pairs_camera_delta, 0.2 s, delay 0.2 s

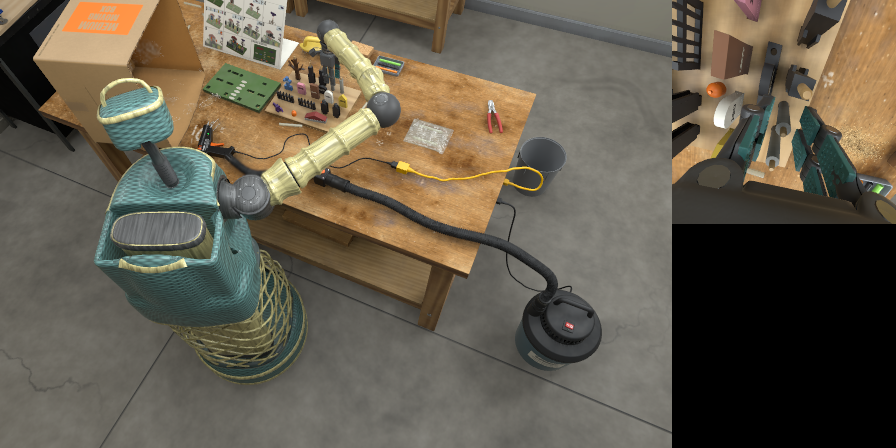R -17 -624 2129, 6 50 86, 43 -79 43, 34. Base. Camera 2486, -6 -50 -86

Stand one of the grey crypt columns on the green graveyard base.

position x=+1 y=+4 z=+7 rotation rx=+0.2 ry=+0.1 rz=-0.1 | base forward=+0 left=+0 turn_left=+0.0
